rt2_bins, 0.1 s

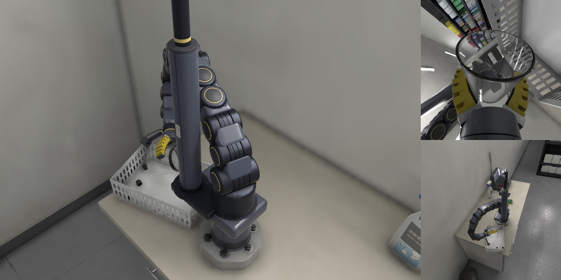R 9 237 137, -61 -76 -23, 59 -24 -77, 67. Camera -391 -325 843, 51 53 -68, 71 -70 0

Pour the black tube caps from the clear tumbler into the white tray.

0 128 128 128 128 128 128 89
